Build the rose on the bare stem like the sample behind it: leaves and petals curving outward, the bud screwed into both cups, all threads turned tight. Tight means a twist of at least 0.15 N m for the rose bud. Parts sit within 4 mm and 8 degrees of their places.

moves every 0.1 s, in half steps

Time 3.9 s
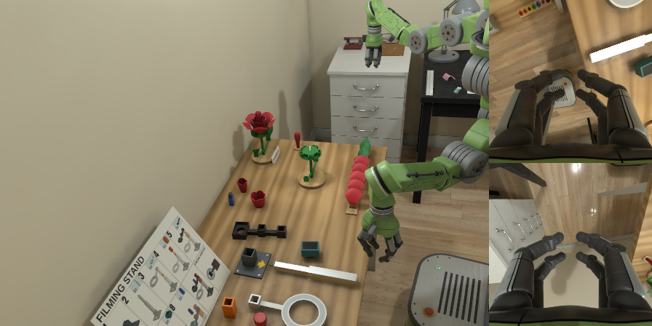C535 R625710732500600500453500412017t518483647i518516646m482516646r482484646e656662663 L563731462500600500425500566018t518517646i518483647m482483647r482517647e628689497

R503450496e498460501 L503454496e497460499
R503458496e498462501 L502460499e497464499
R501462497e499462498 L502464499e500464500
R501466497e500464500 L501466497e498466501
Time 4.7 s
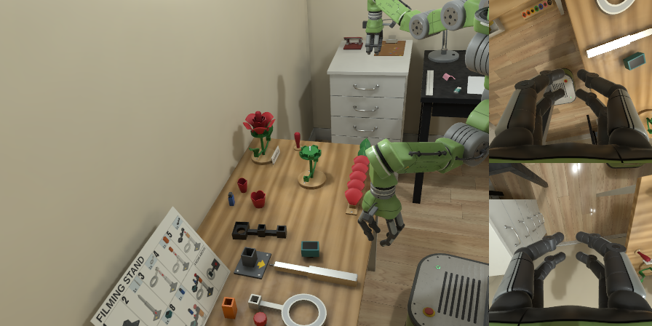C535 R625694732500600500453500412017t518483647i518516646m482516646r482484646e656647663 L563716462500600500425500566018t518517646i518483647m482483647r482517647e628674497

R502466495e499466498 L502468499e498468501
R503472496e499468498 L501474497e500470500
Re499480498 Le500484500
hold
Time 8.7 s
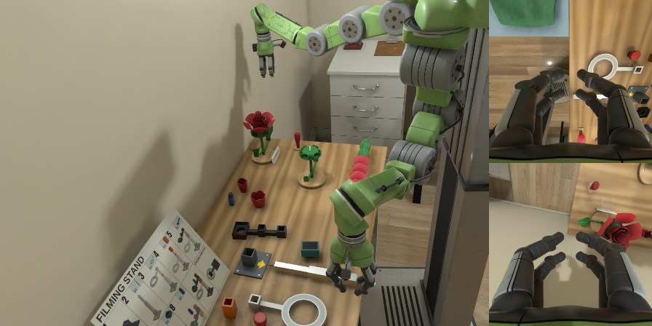C535 R501690695500600500486500401017t518483647i518516646m482516646r482484646e554642641 L535711420500600500407500537018t518517646i518483647m482483647r482517647e585669475

Re498498500
Re502462496
Re503450494
Re505436493
Re505422493
Re507408491
R510502495498500500500e511412491
R521508490496500500500e510518499
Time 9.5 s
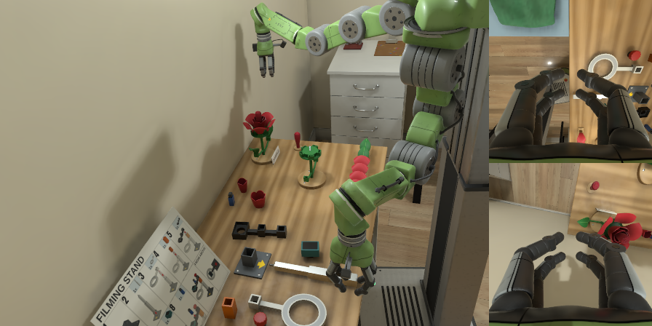C535 R501690695500600500486500401017t518483647i518516646m482516646r482484646e554642641 L535711420500600500407500537018t518517646i518483647m482483647r482517647e585669475

R542524479490502499500e525544493
R561538471486502500500e535562492
R573544466484502500500e543566489
R582548463482502500500e551566486
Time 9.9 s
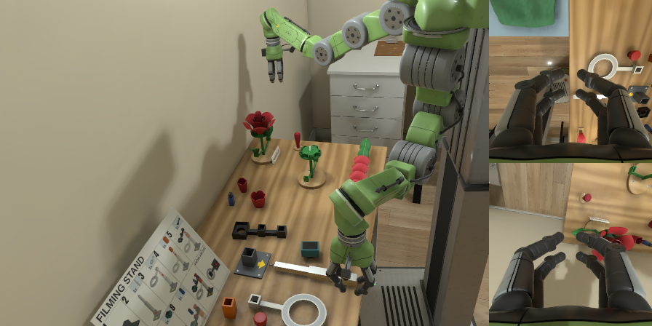C535 R512697690500600491485492402017t518483647i518516646m482516646r482484646e562654639 L535711420500600500407500537018t518517646i518483647m482483647r482517647e585669475

R586552461480502498500
R586554461478502498500e565420469 Le498502498
R588552460477502496500e563430469
R592554456482504498500e564460461
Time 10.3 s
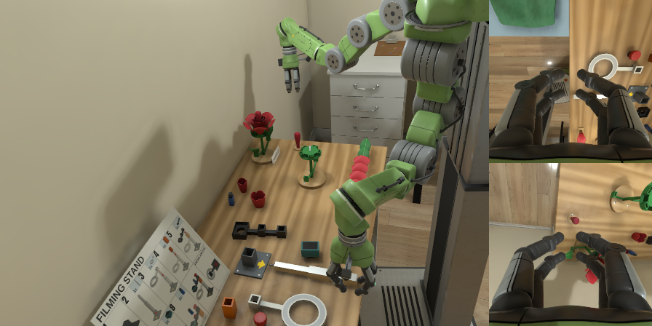C535 R528709683501597475483476404017t518483647i518516646m482516646r482484646e572661637 L535711420500600500407500537018t518517646i518483647m482483647r482517647e585669475

R595544448484504500500e567474452
R600534443482502498500e563470453
R604528438479500492500e556460458
R606522436477498488500e548452463
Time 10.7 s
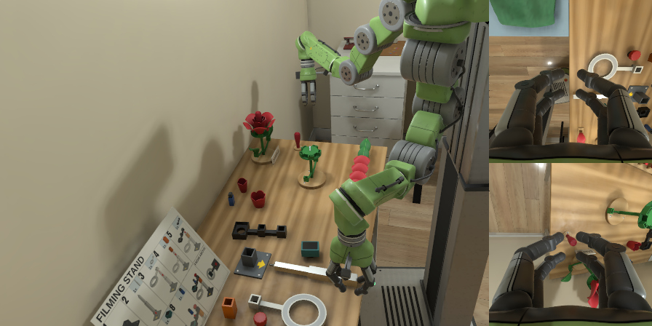C535 R545724677496594466481466408017t518483647i518516646m482516646r482484646e584672631 L535711420500600500407500537018t518517646i518483647m482483647r482517647e585669475

R606516434475498489500e545446467
R605512432470498487500e539440474
R605508432468496485500e534432480
R605504432470496485500e531426485
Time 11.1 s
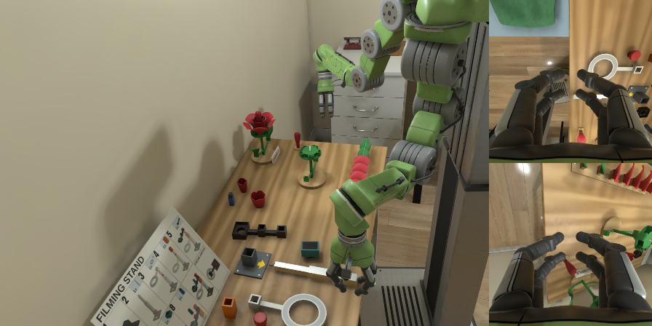C535 R562737669496589454479454414017t518483647i518516646m482516646r482484646e593678626 L535711420500600500407500537018t518517646i518483647m482483647r482517647e585669475

R605502430470496487500e531414487
R603498431473496489500e524374501
R601496431479498492500e529388493
R611506426485500494500e538412478
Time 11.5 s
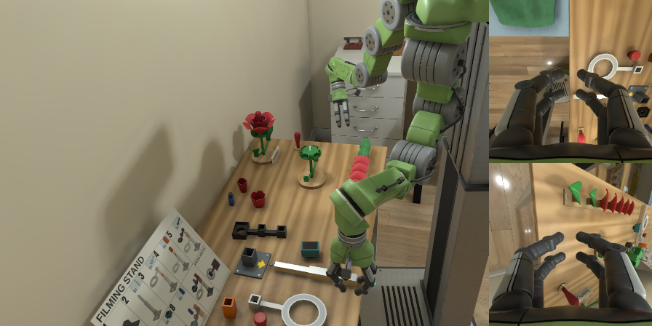C535 R578746662501577436477438425017t518483647i518516646m482516646r482484646e597675631 L535711420500600500407500537018t518517646i518483647m482483647r482517647e585669475

R616516419489500495500e545432467
R612518423492502497500e543440467
R591514434496502498500e535440474
R552502456504500500500e520436482
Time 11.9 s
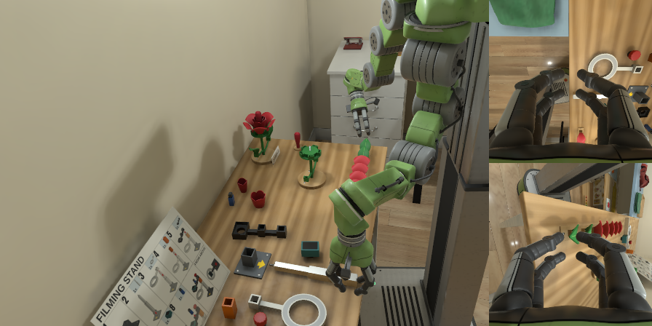C535 R597754651501566425474428436017t518483647i518516646m482516646r482484646e604677629 L535711420500600500407500537018t518517646i518483647m482483647r482517647e585669475

R518490480e505430489
Re501430492
Re501428494
Re501428494
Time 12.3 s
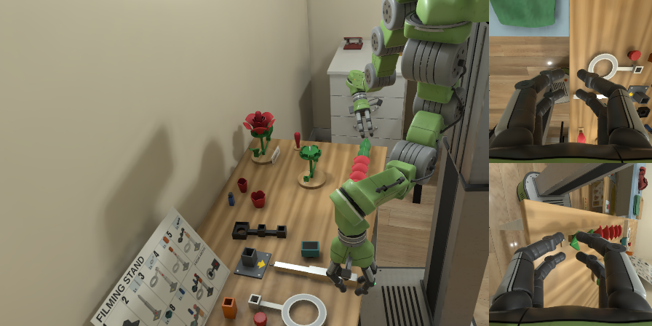C535 R599754650502566425474428436017t518483647i518516646m482516646r482484646e604678629 L535711420500600500407500537018t518517646i518483647m482483647r482517647e585669475

Re501428494
Re501428494
Re501428494
Re501428494
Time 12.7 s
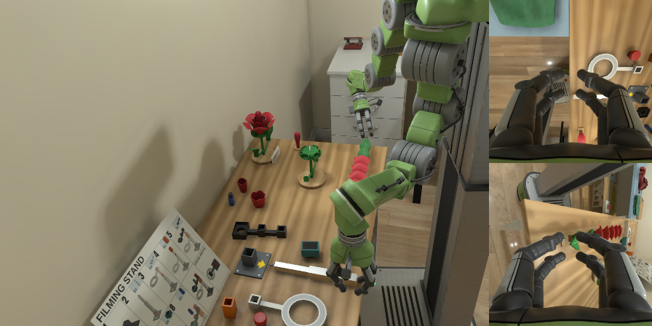C535 R599754650503566425474428436017t518483647i518516646m482516646r482484646e604678629 L535711420500600500407500537018t518517646i518483647m482483647r482517647e585669475

Re501428494
Re501428494
Re501428494
Re505498457
Re505498457
R502496500500500500500
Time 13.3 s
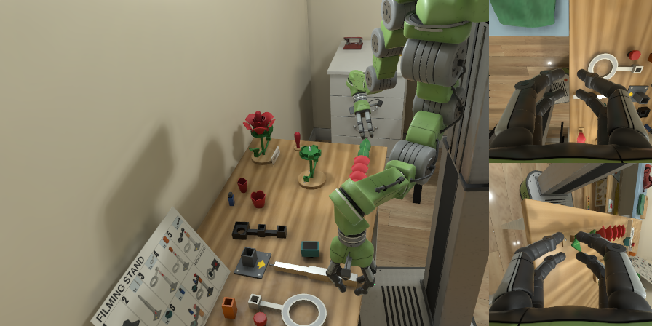C535 R599755650502568427474430434017t518483647i518516646m482516646r482484646e605679626 L535711420500600500407500537018t518517646i518483647m482483647r482517647e585669475

hold
R500496502498500500500
hold
hold
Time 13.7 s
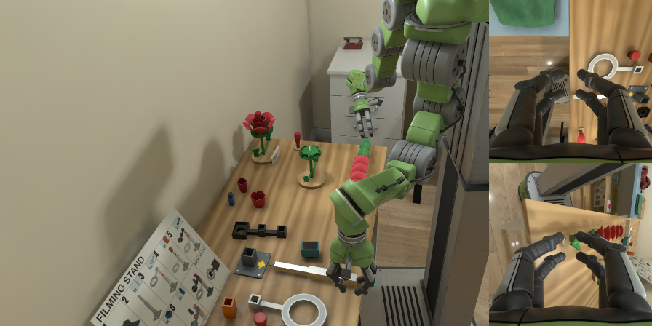C535 R599754650502567426474429435017t518483647i518516646m482516646r482484646e605678628 L535711420500600500407500537018t518517646i518483647m482483647r482517647e585669475

hold
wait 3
R500502500
hold
R502504500
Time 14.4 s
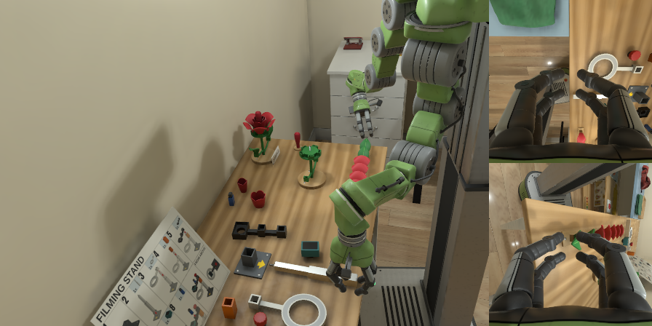C535 R599755650502567426474429435017t518483647i518516646m482516646r482484646e604678628 L535711420500600500407500537018t518517646i518483647m482483647r482517647e585669475

R502506502
R502506502500498500500
R502504502
R502502502502500500500
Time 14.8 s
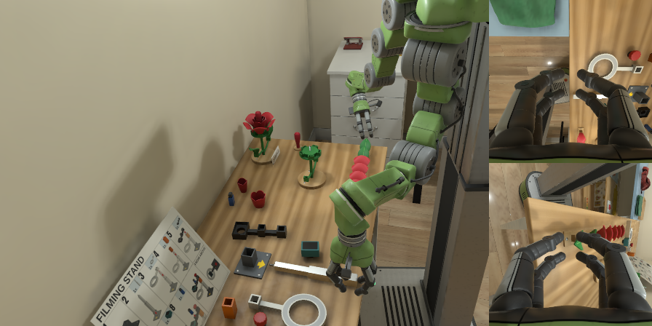C535 R599756651503567426475429435017t518483647i518516646m482516646r482484646e604677630 L535711420500600500407500537018t518517646i518483647m482483647r482517647e585669475

R502500498502500500500e500496498
R502496496e500488498
R502494496502500500500e500482498
R501492492504500500500e500476496
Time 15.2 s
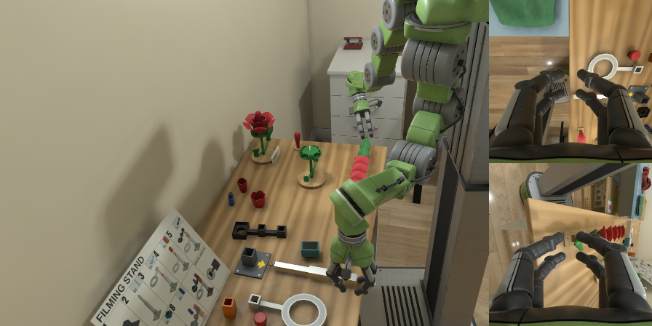C535 R599756651503567426475429434017t518483647i518516646m482516646r482484646e604677630 L535711420500600500407500537018t518517646i518483647m482483647r482517647e585669475

R501488490e500466496
R501486488e500454496
R501486488506502501500e500442500
R500484486e500434498
R500482484508502501500e502430496
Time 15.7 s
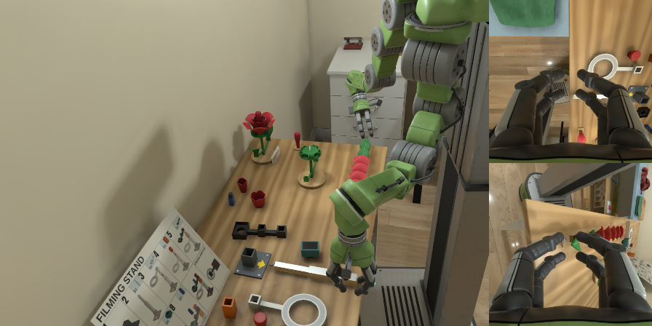C535 R599755650503567426475429434017t518483647i518516646m482516646r482484646e604678628 L535711420500600500407500537018t518517646i518483647m482483647r482517647e585669475

R500480484e502428496
Re501428494
Re501428494
Re501428494
Re501428494
Re504492461
Re504492461
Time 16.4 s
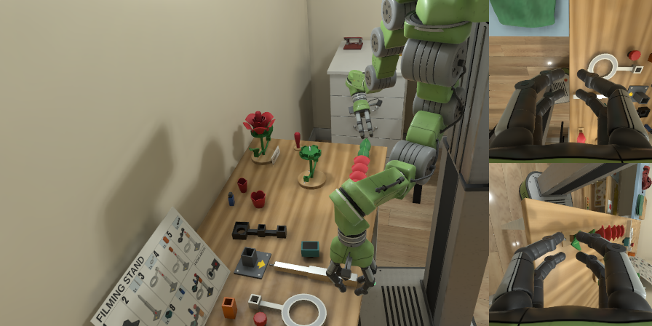C535 R598755650503568427474430434017t518483647i518516646m482516646r482484646e604679627 L535711420500600500407500537018t518517646i518483647m482483647r482517647e585669475

R502498500500500500500
hold
R502500502
hold
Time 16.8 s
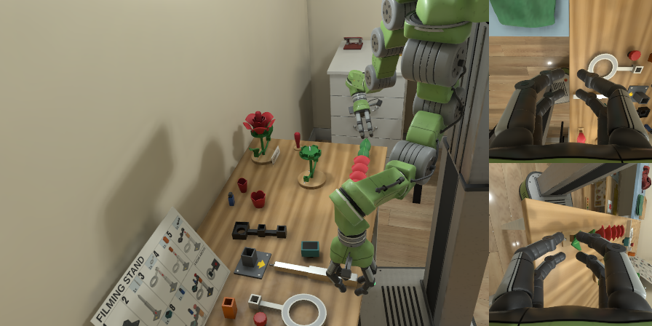C535 R599755650503568426474429434017t518483647i518516646m482516646r482484646e604679628 L535711420500600500407500537018t518517646i518483647m482483647r482517647e585669475

R500502502
R500502504
R500502504
R500500504
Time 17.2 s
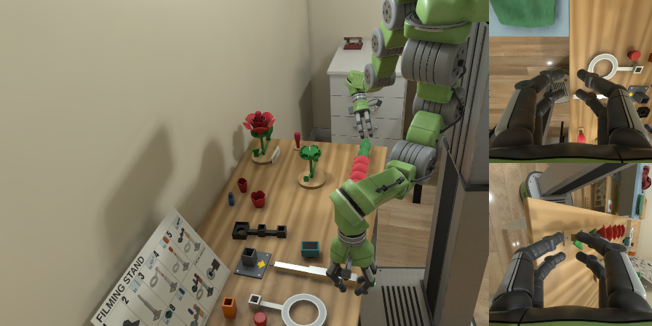C535 R598755651503567426474429434017t518483647i518516646m482516646r482484646e604678629 L535711420500600500407500537018t518517646i518483647m482483647r482517647e585669475

R502500504
R502496502502500500500
R502492500e500492498
R500490498e500484498
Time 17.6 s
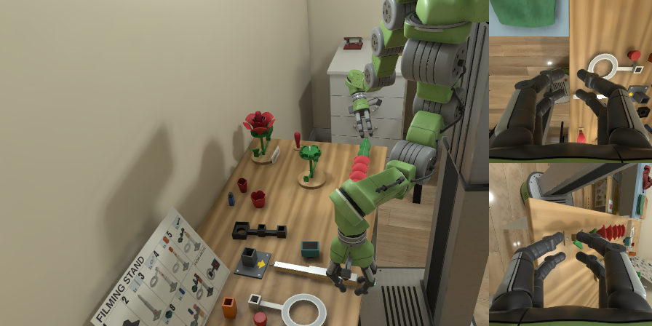C535 R598755652503568427474430434017t518483647i518516646m482516646r482484646e604678629 L535711420500600500407500537018t518517646i518483647m482483647r482517647e585669475

R502486496502500502500e500476500
R501482492e502468496
R501478488504500500500e499456494
R500472486e499444492
R502464482506500499500e501434488
R502458478e500424484
R501452476e502418482
R501448474e502412478
